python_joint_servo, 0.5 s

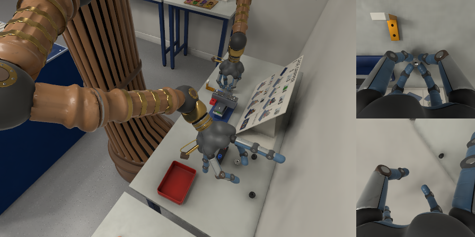R joints 66 91 -124 126 10 -64 8, 703 -381 239, 77 -18 -61, 13 98 -12, 55, tips 0 -38 179, 146 0 158, 0 37 179, -146 0 158. L joints 49 81 -129 114 62 -60 27, 518 222 28, 0 0 -100, -65 76 0, 23, tips 0 22 177, 21 0 177, 0 -20 177, -21 0 177. Torso joints 506. Base. Camera 654 -721 845, -27 57 -78, 90 43 0
right.servo_j([1.151, 1.595, -2.171, 2.197, 0.171, -1.121, 0.142])
right.gripper.move(0.055)
right.move_thumb(0.000, -0.038, 0.179)
right.move_index(0.146, 0.000, 0.158)
right.move_middle(0.000, 0.037, 0.179)
right.move_ring(-0.146, 0.000, 0.158)
left.servo_j([0.856, 1.410, -2.252, 1.989, 1.084, -1.041, 0.463])
left.gripper.move(0.023)
left.move_thumb(0.000, 0.022, 0.177)
left.move_index(0.021, 0.000, 0.177)
left.move_middle(0.000, -0.020, 0.177)
left.move_ring(-0.021, 0.000, 0.177)
torso.move(0.506)
base.move(0.000, 0.000, 0.000)

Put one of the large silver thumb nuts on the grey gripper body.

right.servo_j([1.152, 1.597, -2.170, 2.199, 0.173, -1.121, 0.141])
right.move_index(0.145, 0.000, 0.158)
left.servo_j([0.855, 1.463, -2.219, 2.043, 1.127, -1.061, 0.482])
left.gripper.move(0.008)
left.move_thumb(0.000, 0.018, 0.175)
left.move_index(0.014, 0.000, 0.173)
left.move_middle(0.000, -0.013, 0.173)
left.move_ring(-0.014, 0.000, 0.173)
torso.move(0.505)
